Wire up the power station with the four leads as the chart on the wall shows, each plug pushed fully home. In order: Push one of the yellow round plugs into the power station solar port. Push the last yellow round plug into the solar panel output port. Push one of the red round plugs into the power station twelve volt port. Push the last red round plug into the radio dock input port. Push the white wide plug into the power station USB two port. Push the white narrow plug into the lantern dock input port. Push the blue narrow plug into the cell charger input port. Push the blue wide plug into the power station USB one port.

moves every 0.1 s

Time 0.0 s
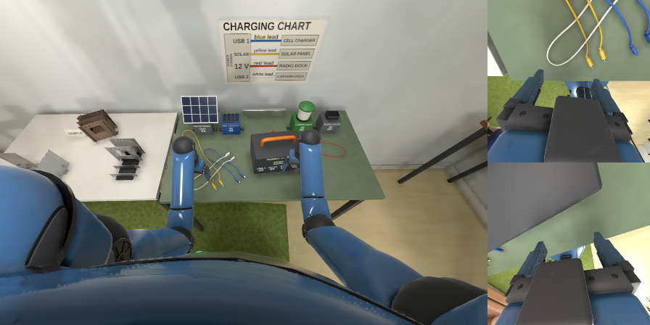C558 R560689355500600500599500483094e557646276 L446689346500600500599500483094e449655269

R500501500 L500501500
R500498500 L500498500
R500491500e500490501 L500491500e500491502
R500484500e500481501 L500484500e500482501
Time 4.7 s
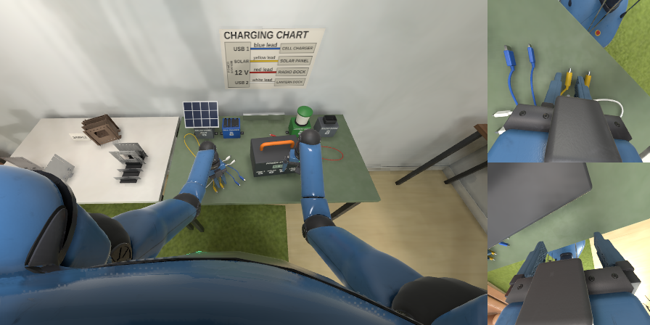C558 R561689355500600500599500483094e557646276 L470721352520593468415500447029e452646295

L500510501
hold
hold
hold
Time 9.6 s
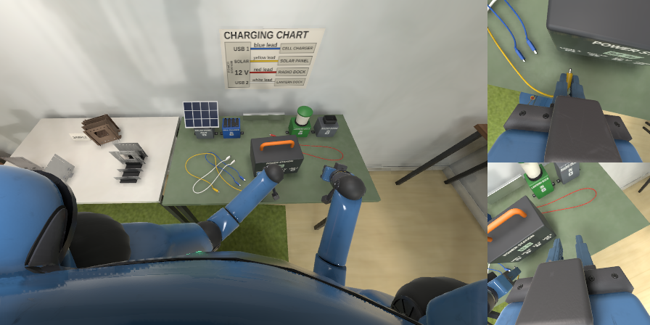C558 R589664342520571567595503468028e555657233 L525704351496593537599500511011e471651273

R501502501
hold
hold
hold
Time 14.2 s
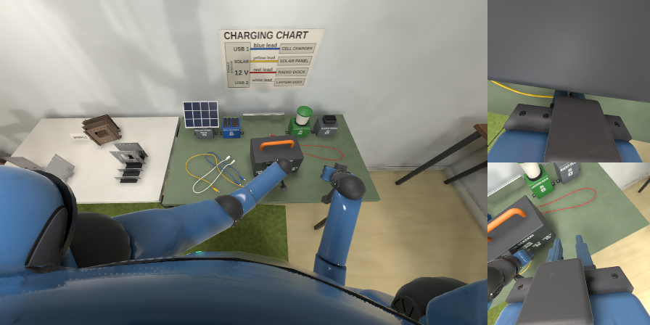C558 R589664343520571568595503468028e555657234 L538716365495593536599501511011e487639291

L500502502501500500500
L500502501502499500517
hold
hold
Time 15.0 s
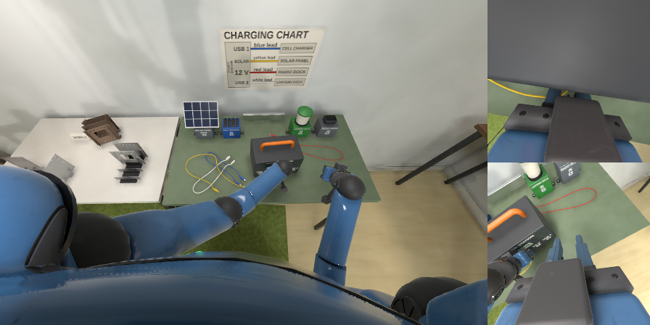C558 R589664342520571567595503468028e555657233 L538716364495593537599500512028e487640289

hold
hold
hold
L501501500
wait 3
L501497497
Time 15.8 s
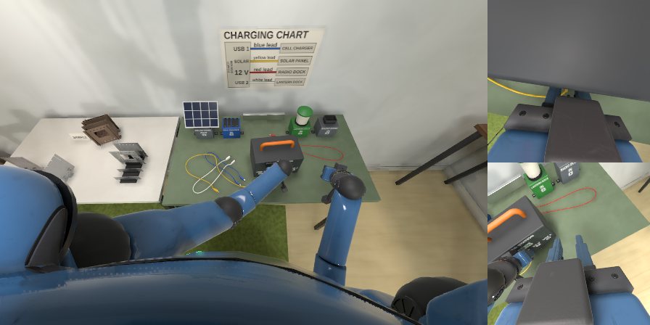C558 R589664342520571567595503468028e555657233 L538716364495593537599500512028e487640289

L501491494
L501485490
L501482488500501500500
L499484488499507500500
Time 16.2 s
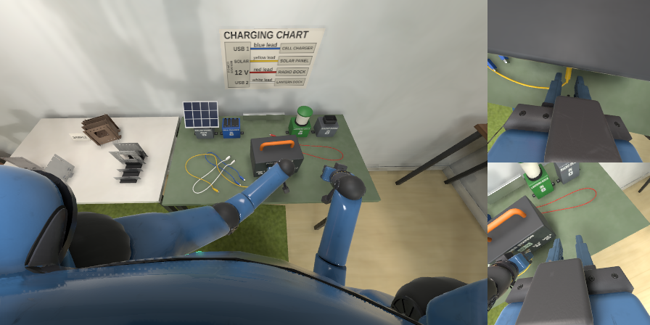C558 R589664342520571567595503468028e555657233 L538709360496593538599500511028e484643284

L495488488497513500500
L488490487496519500500
L481489486496524499500
L474490487497526499500
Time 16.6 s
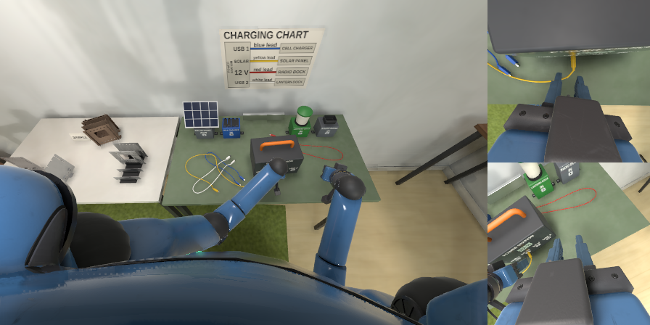C558 R589664342520571567595503468028e555657233 L535704355504594534599500489028e474649278

L469492490497527499500
L466495492497527500500
L465497494498526500500
L464499496499526499500
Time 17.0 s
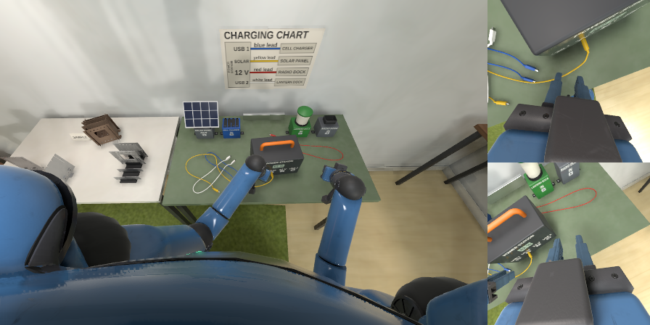C558 R589664342520571567595503468028e555657233 L519700351519595524584497446028e463654271

L463501497499526499500
L462502497499525499500
L461502497500525499500
L461503498500525499500
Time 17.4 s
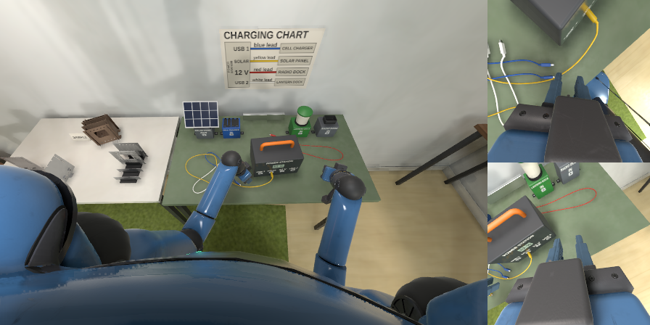C558 R589664342520571567595503468028e555657233 L502700349529595514557495418028e455655267

L462504498500525498500
L462505498501526498500
L462506498501526498500
L463507498501526498500
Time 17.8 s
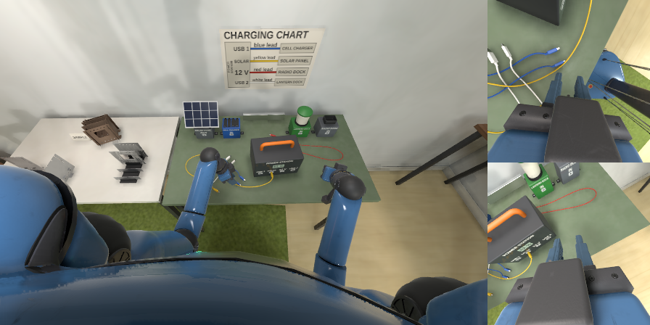C558 R589664342520571567595503468028e555657233 L485702348535594502522494403028e452655268

L463509498501526497500
L464511498502526497500
L467513498502527497500
L472515498502526497500
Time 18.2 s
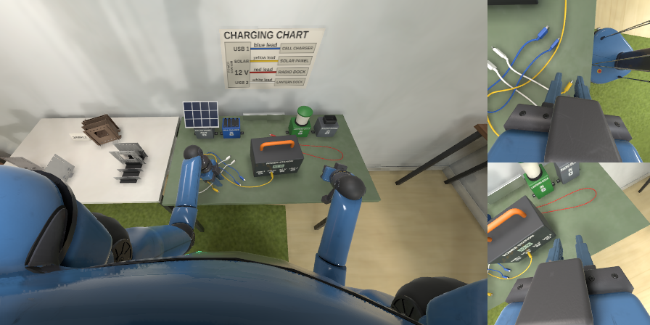C558 R589664342520571567595503468028e555657233 L471705347538592491487496401028e449654273

L478516498502524497500
L485515498501520498500
L492512499501515499500
L497507499501508499500
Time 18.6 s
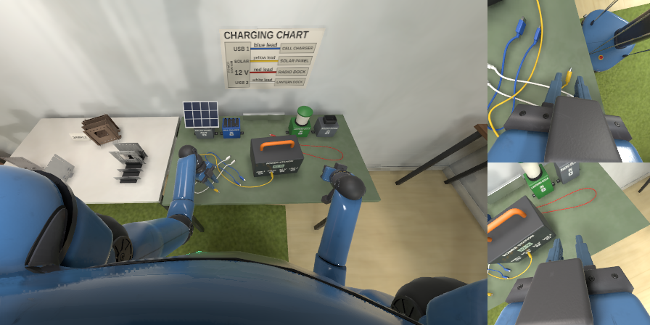C558 R589664342520571567595503468028e555657233 L463712346537590479452500412028e447652279

L499503500
hold
hold
L501514499500502501500
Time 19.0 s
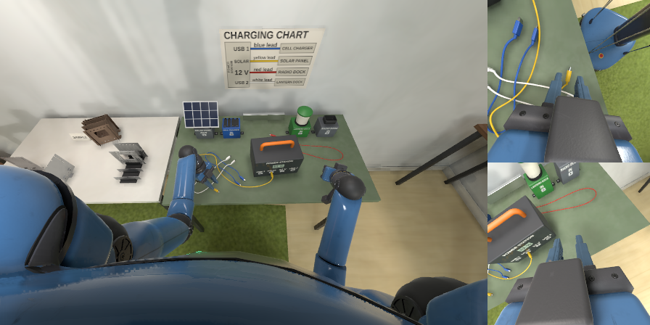C558 R589664342520571567595503468028e555657233 L462712346537590479451500413028e447652279

L502527497500503501500
L502527498500502500500
L501520500500501500500
L500514500
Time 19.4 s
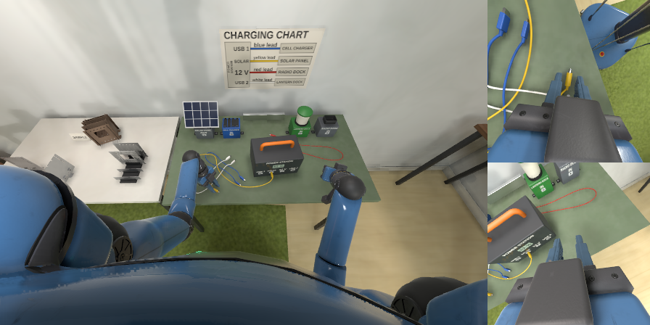C558 R589664342520571567595503468028e555657233 L463721345536590478448500415028e447652281

R500501500 L500510500
hold
L500502500
L500502500500500500472
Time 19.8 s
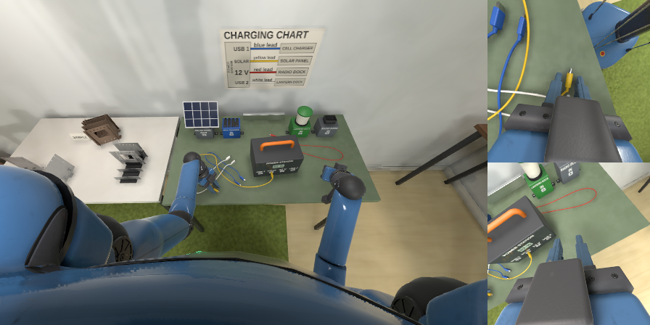C558 R589664342520571567595503468028e555657233 L463724345536591478448500415028e447652282

hold
hold
hold
hold
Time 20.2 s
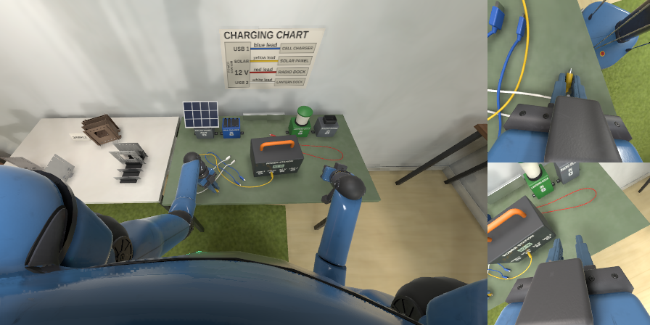C558 R589664342520571567595503468028e555657233 L463725345536590477448500415011e447652282

hold
hold
hold
L500497501
L500492501
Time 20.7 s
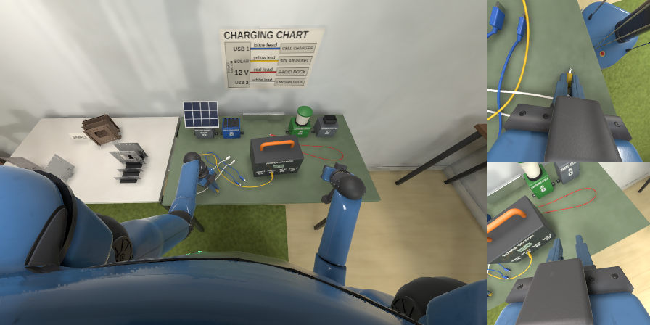C558 R589664342520571567595503468028e555657233 L463724345536590477448500415010e447652282

L500488500
L501486498
L508492489500500501500
L517499479
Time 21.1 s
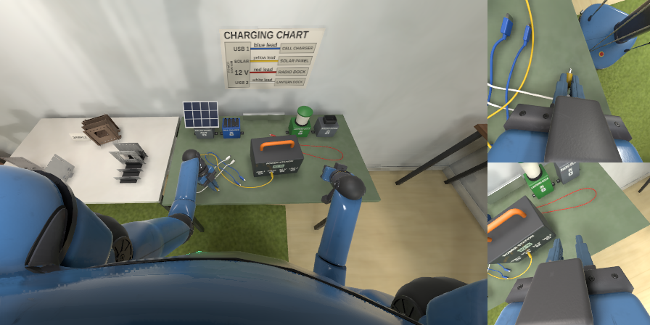C558 R589664342520571567595503468028e555657233 L465719343535591478448499415010e448653278

L528499470499500501500
L537495464499499500500
L542489462499498497500
L545483464498497495500
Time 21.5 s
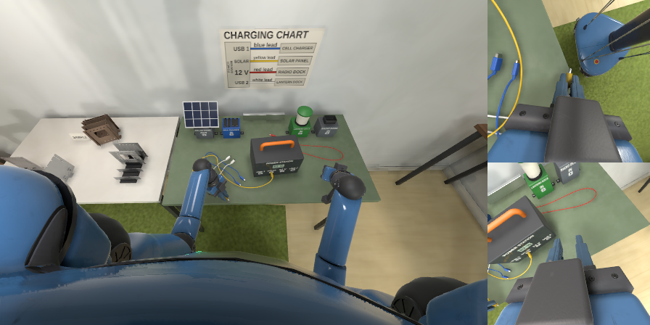C558 R589664342520571567595503468028e555657233 L477717331535591478449498414010e450656263

L545476466498497493500
L545471468497496492500
L543467470496495491500
L542463471495495490500
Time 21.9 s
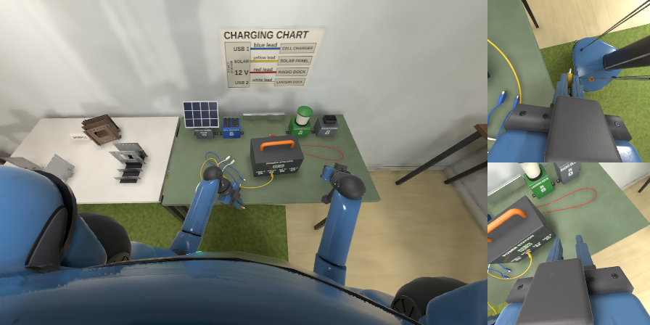C558 R589664342520571567595503468028e555657233 L499703315546586477455501411010e449657251

L540459473495495489500
L538457475494495489500
L536453477494495489500
L533450480494494489500
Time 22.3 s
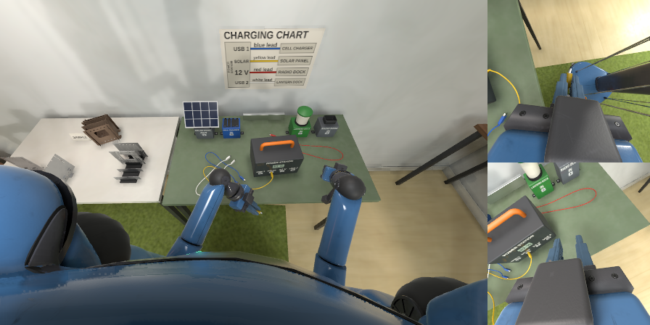C558 R589664342520571567595503468028e555657233 L516683303560576475462500408010e447657247

L530447485494493488500
L527445490494492488500
L523446499496490489500
L518451506497490490500
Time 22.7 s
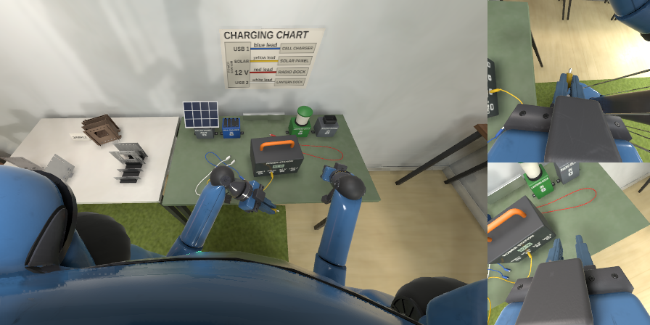C558 R589664342520571567595503468028e555657233 L526662298573565478472499404010e447657248

L512461509499491491500
L507473510500493494500
L504486507500496497500
hold
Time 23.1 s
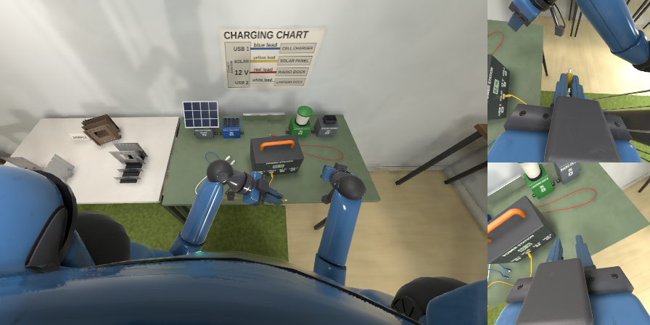C558 R589664342520571567595503468028e555657233 L531647302581556486484499401010e449657251

hold
hold
R492501499499498500500 L486502506500495501500
R483501497499496499500 L470503512499491503500
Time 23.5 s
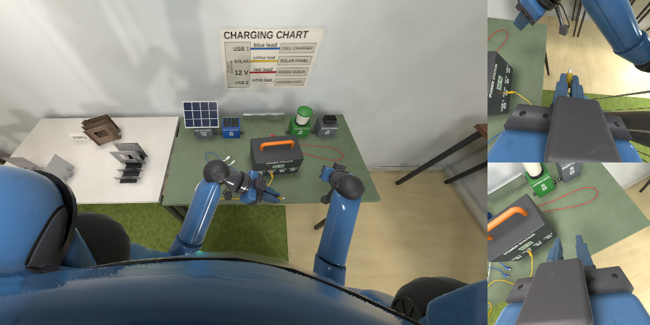C558 R587664342519572567595503470028e555657233 L527647304581557490489499401010e448657250

R474500495498493499500 L455505517498487505500
R468499494497491500500 L444506521498483507500
R465499494497490500500 L438507523498481508500
R464500494497490499500 L436508524498480508500
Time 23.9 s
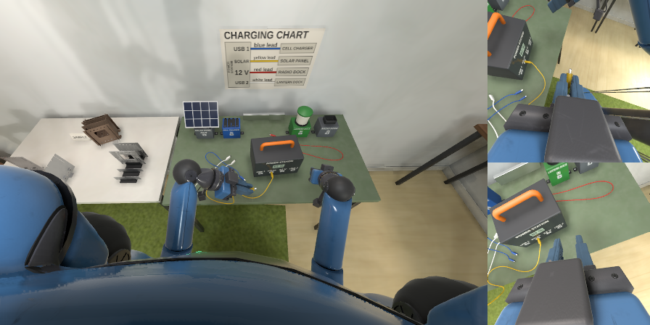C558 R575664340512574566598501481028e555657230 L506648312577563506510496401010e447656243

R464500494498490499500 L435509525498479508500
R464501493497489500500 L435509525498479508500
R464500493497489500500 L435510526498479507500
R464500493497490500500 L435511528499478507500
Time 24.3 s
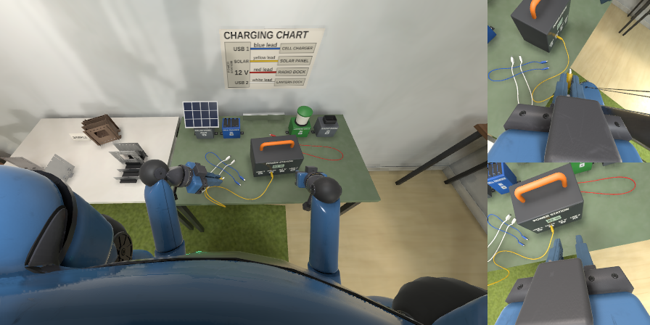C558 R559663337503576565600499497028e555656228 L477651323565571526541496409010e451656242

R463500493497490500500 L434513527499478507500
R463500493497489500500 L433515524498478506500
R463500493498489500500 L433518523497479506500
R461500492498489500500 L435521524495479506500
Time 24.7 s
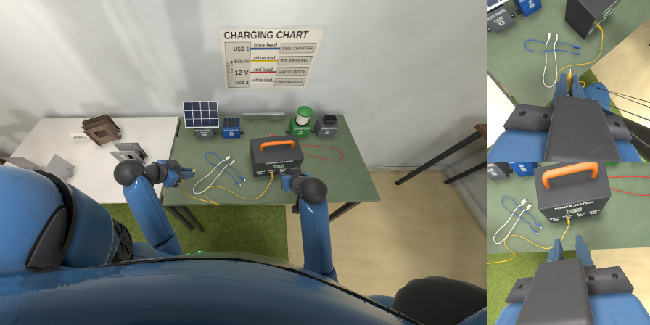C558 R540662333492579561599498515028e556657228 L445658335546578543570498429010e451657248

R458500491497488499500 L443525531494479506500
R456499491496487499500 L453528540493479506500
R457499491496487500500 L471530550492480505500
R459500491497487500500 L490530558493481505500
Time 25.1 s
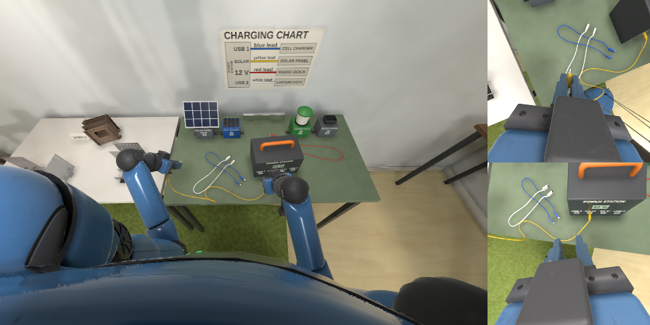C558 R522661329482582554594498533028e556657232 L429670353527585545588497454010e445656260

R462500492497488500500 L504529561494483504500
R465500492497489500500 L511528560495484503500
R469500492498491500500 L513526556497486503500
R472499493498492500500 L514524549498488503500
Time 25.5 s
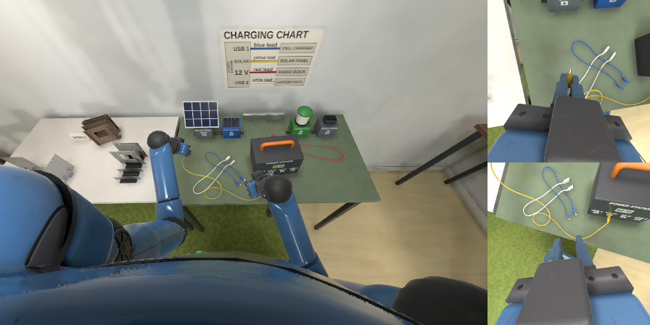C558 R508661325476584549589499546028e553657237 L432681375514589543596498472010e443653276

R478500494498493500500 L512519538498490502500
R485500496499495500500 L509513528499493502500
R492501498 L505507515499496501500
hold
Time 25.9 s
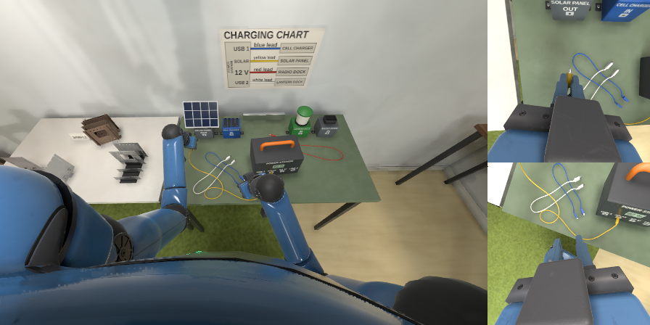C558 R501661324473585546585499552028e552656239 L436687388507591541599500484010e444650286

hold
R500500499
hold
R500503500 L500504501
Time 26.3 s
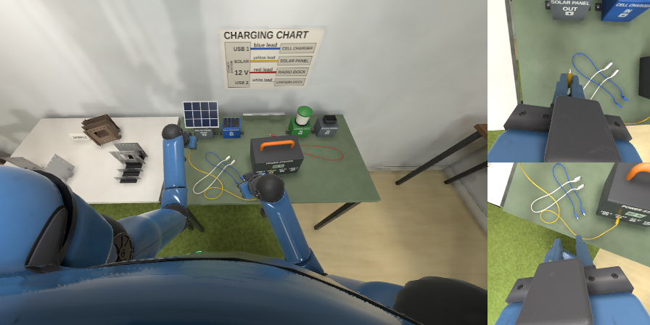C558 R501661324473585546585499552028e552656240 L436687388507591541599500484010e444650286

R500510500e498508503 L500510501e500508501
R500518500e498517504 L501518500e500517501
R500524500e498521503 L501524500e500522500
R500527500e499521501 L500526500e500521500
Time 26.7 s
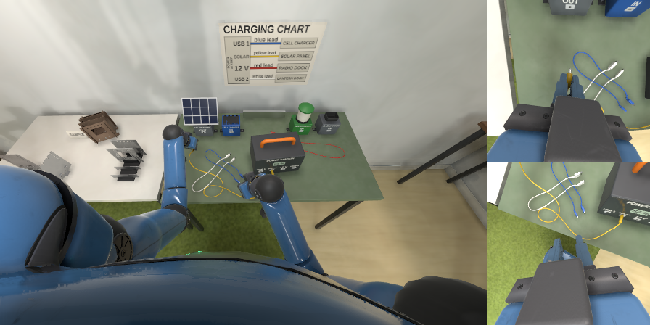C558 R501662324473585546585499552028e552655239 L436688388507591541599500484010e444649286

R500526500e499521502 L500525500e500521500
R500523500e498521503 L500523500e500521500
R500518500e497520505 L500518500e500520501
R500511500e496516507 L500511500e500516502
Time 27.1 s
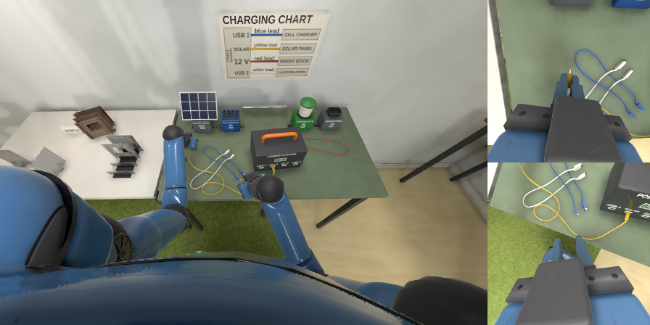C558 R501661324473585546585499552028e552655239 L436687388507591541599500484010e444649286

hold
hold
hold
hold
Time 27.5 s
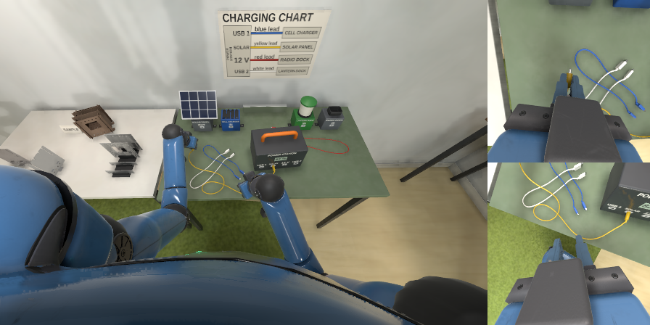C558 R501661324473585546585499552028e552656240 L436687388507591541599500484010e444650286

hold
B501499501
B506498504
B512496508
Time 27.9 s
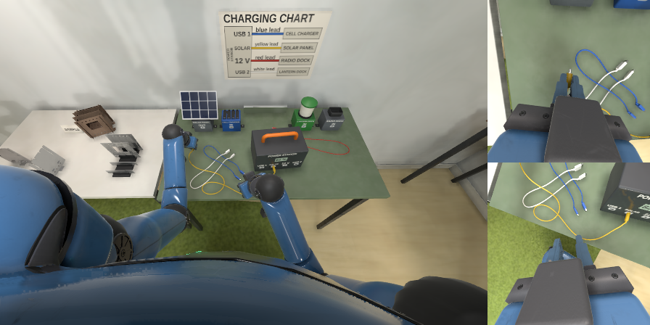C558 R501660324473585546585499552028e552656240 L436686389507591542599500484010e444650287

B518493511
B524491515
B529490518
B532489521
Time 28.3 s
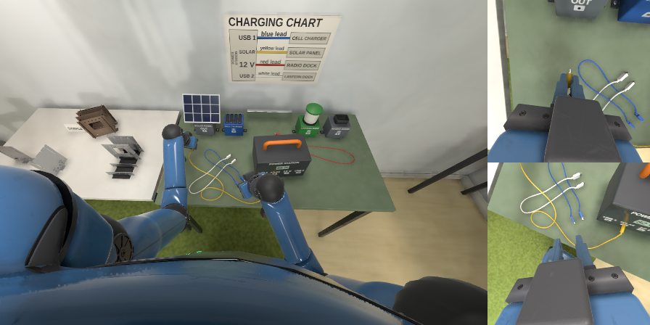C558 R501661324473585546585499552028e552656240 L436687388507591541599500484010e444650286

B534488522
B535487523
B535487523
B534488522
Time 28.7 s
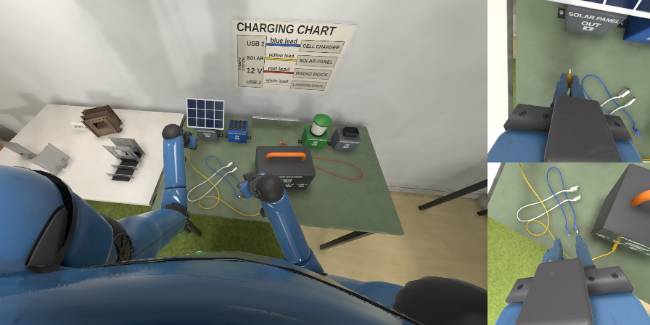C558 R501661324473585546585499552028e551656238 L436687388507591541599500484010e443650285

B532489520
B528490518
B523492515
B517494512
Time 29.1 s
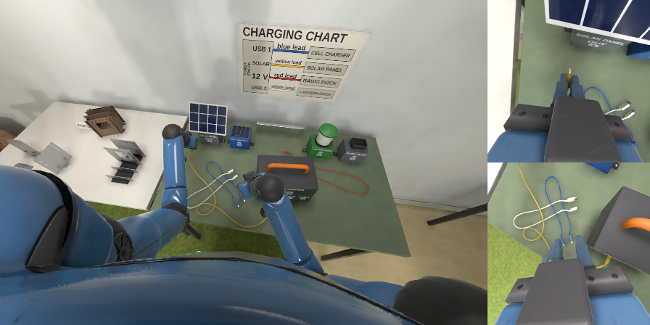C558 R501661324473585545585500552028e551656238 L436687388507591541599500484010e443650285

B511496508
B505498504
hold
hold
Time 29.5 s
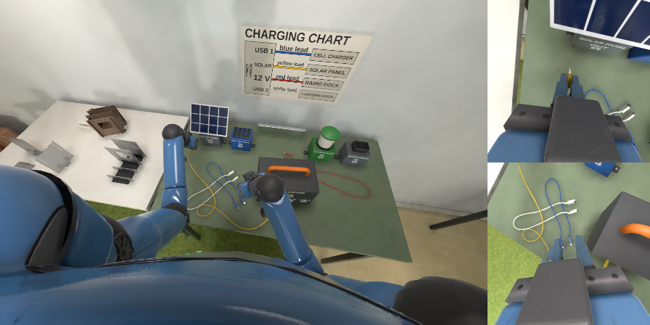C558 R501661324473585546585499552028e552656240 L436687388507591541599500484010e444650286

hold
hold
hold
L516511507
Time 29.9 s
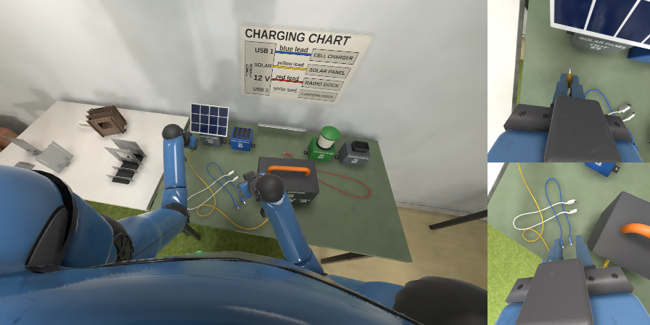C558 R501661324473585546585499552028e552656240 L436687388507591541599500484010e444650286

L530520513
L530521514
L525517513
L519515513
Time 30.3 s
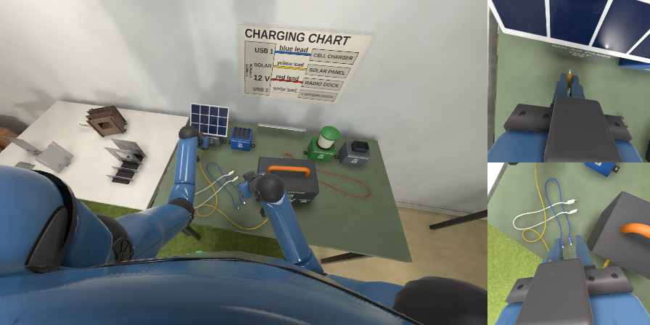C558 R501661324473585546585499552028e551656240 L449696395507591541599500484010e447648290

L513512512
L507509510
L504507509
L502504505
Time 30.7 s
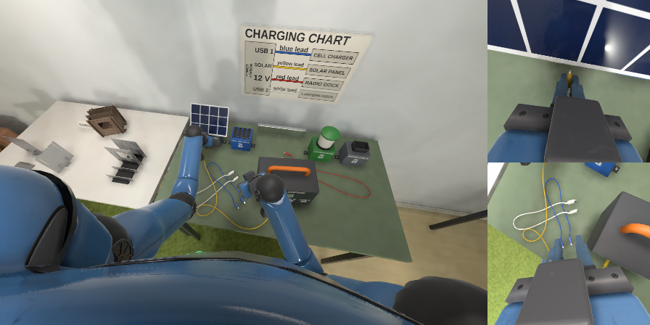C558 R501661324473585546585499552028e552656240 L452699399507591541599500484010e449646294

hold
hold
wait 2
L499501500
hold
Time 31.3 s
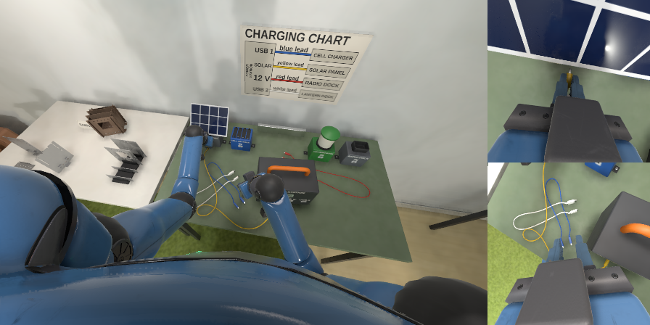C558 R501661324473585546585499552028e552656240 L452699399507591541599500484010e449646295

hold
hold
L500501502
L501501505
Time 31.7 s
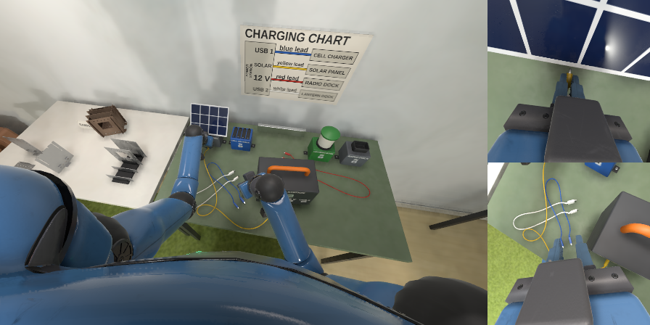C558 R501661324473585546585499552028e552656240 L452699400507591541599500484010e449646295

L501501507
L501501507
L501501506
L501501506
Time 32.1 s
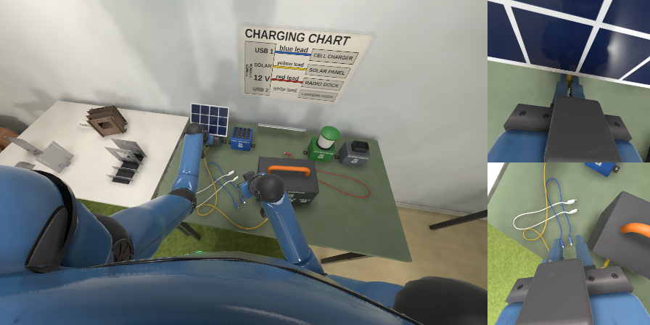C558 R501661324473585546585499552028e552656240 L453699402507591541599500484010e449644298

L501501506
L501501507
L501501507
L501501507
